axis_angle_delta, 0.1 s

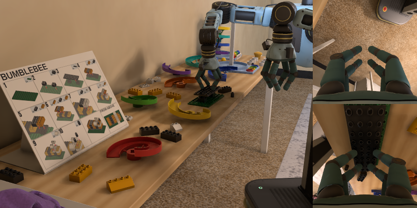R 422 -90 67, -10 -13 -99, 84 -55 -1, 34, tips 19 -25 131, 19 26 132, -19 14 129, -19 -14 129. L 308 391 190, -1 0 -100, -97 -26 1, 13, tips 18 15 131, 19 -14 131, -19 -14 131, -19 14 131. Base. Camera 774 1525 492, -7 -95 -30, -100 7 0

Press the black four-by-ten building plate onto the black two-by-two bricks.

right position: 0.3 -0.2 -0.7; rotation: -0.35 -0.91 0.24 0.1; gripper: 2.0; thumb: 0.0 0.7 -0.1; index: 0.0 -1.2 -0.3; middle: 0.0 0.1 0.0; ring: 0.0 0.0 0.0
left position: 0.0 0.0 0.0; rotation: 1.00 0.03 0.08 0.1; gripper: 1.3; thumb: 0.0 0.0 0.0; index: 0.0 0.0 -0.1; middle: 0.0 0.0 -0.1; ring: 0.0 0.0 0.0
base: 0.0 0.0 0.0
